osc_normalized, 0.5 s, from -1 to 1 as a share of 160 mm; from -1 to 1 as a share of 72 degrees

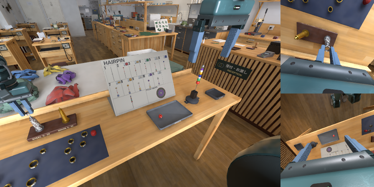R 348 -332 371, 0 0 -100, 0 100 0, 110. L 607 282 130, 0 0 -100, -15 99 0, 17. Base. Camera 111 -32 475, 76 -29 -59, -36 -93 0

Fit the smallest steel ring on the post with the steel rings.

[0.000, 0.000, 0.000, 0.000, 0.000, 0.000, -1.00, 0.000, 0.006, -0.106, 0.000, 0.000, 0.000, 0.82, 0.000, 0.000, 0.000]
